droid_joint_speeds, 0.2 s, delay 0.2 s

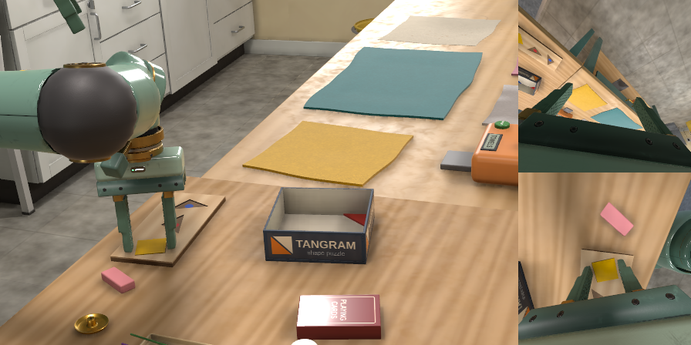R joints 111 44 -108 128 117 -100 36, 406 -185 22, -3 -11 -99, -98 20 0, 46. L joints 153 49 -94 141 148 -105 124, 357 170 254, 34 0 -94, 0 100 0, 110. Torso joints 202. Camera 359 -1218 558, 18 90 -40, 97 -23 -8

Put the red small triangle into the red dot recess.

[0.13, 0.01, 0.03, 0.02, 0.18, -0.06, 0.00, 0.39, 0.00, 0.00, 0.00, 0.00, 0.00, 0.00, 0.00, 0.00, 0.000]
